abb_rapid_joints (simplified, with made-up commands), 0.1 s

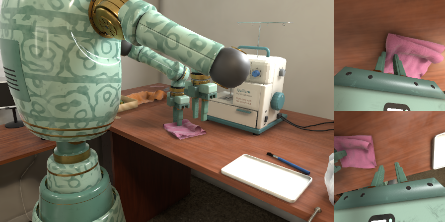R joints 44 64 -55 130 99 -112 97, 351 -285 105, 1 -2 -100, -5 -100 2, 30. L joints 77 -11 -105 65 100 -85 -91, 420 -110 18, 0 0 -100, -28 -96 0, 21. Torso joints 318. Base. Camera -355 -870 416, 65 69 -31, 73 -68 0
T_ROB_R: MoveAbsJ [43.6,64.3,-55.0,129.7,99.4,-112.0,97.3], v10, fine, tool0;
T_ROB_R: g_MoveTo 30.0;
T_ROB_L: MoveAbsJ [77.1,-11.1,-105.3,64.6,100.1,-85.0,-90.7], v10, fine, tool0;
T_ROB_L: g_MoveTo 21.3;
Set_torso [317.7];
Set_base [0.0,0.0,0.0];

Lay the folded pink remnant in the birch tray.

T_ROB_L: MoveAbsJ [76.9,-11.7,-105.2,63.8,100.3,-85.2,-91.0], v40, fine, tool0;
T_ROB_L: g_MoveTo 19.3;
